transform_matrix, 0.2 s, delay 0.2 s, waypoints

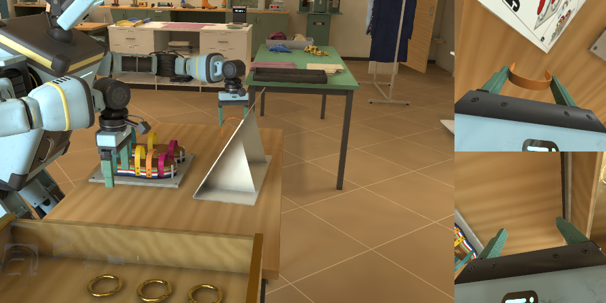R 398 -345 165, 0 1 -100, 0 -100 -1, 101. L 614 339 103, 2 -8 -100, -96 -26 0, 84. Base. Camera 803 -1374 636, -11 93 -35, 99 13 2
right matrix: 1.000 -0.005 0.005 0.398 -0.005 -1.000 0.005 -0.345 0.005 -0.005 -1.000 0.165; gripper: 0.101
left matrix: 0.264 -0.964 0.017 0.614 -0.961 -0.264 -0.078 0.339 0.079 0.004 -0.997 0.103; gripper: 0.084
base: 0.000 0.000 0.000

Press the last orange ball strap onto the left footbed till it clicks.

right matrix: 1.000 -0.005 0.004 0.398 -0.005 -1.000 0.004 -0.345 0.004 -0.004 -1.000 0.165
left matrix: 0.694 -0.719 0.027 0.505 -0.717 -0.694 -0.065 0.352 0.065 0.026 -0.998 0.127; gripper: 0.073
